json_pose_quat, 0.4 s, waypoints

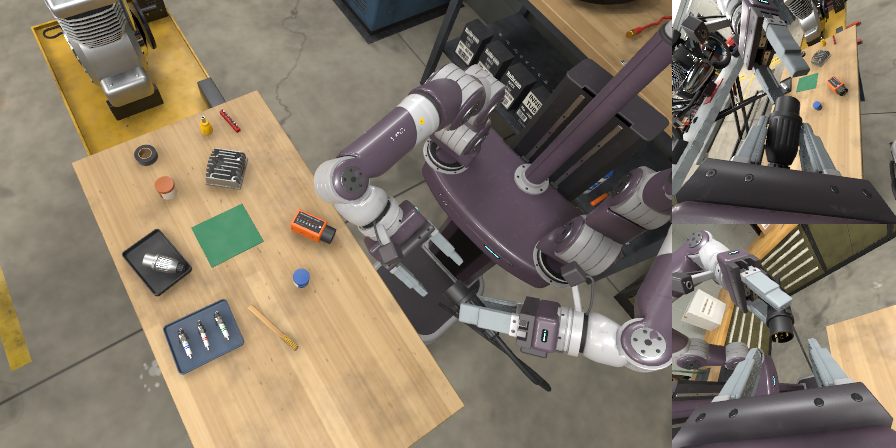R 440 31 423, -31 79 -53, 87 0 -50, 65. L 435 110 417, 45 -77 -46, -71 0 -70, 44. Base. Camera 741 54 1060, -32 -27 -91, -77 63 9
{"right": {"position": [0.440, 0.031, 0.423], "rotation": [0.464, -0.692, -0.535, -0.135], "gripper": 0.065}, "left": {"position": [0.435, 0.110, 0.417], "rotation": [0.036, 0.478, -0.707, 0.520], "gripper": 0.044}, "base": [0.000, 0.000, 0.000]}

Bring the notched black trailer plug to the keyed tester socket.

{"right": {"position": [0.440, 0.029, 0.424], "rotation": [0.465, -0.693, -0.535, -0.135]}, "left": {"position": [0.435, 0.109, 0.418], "rotation": [0.036, 0.478, -0.708, 0.518], "gripper": 0.034}, "base": [-0.028, -0.028, 0.106]}
